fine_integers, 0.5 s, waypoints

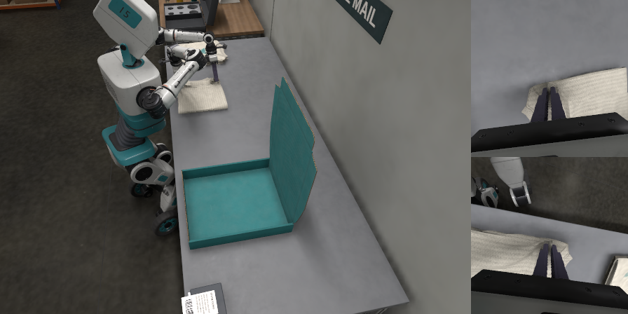R 369 196 39, 7 16 -98, 37 91 18, 8. L 588 107 39, 0 -23 -97, -41 -89 21, 8. Base. Camera -299 -1330 1181, 39 54 -75, 81 -58 1
36909,19563,3897,5963,30354,2688,824,58842,10695,3887,28493,-6182,682,774,0,0,0

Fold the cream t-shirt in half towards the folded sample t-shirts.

36919,19563,3890,5960,30354,2698,748,59461,12141,3807,28711,-6244,714,724,1,4,0
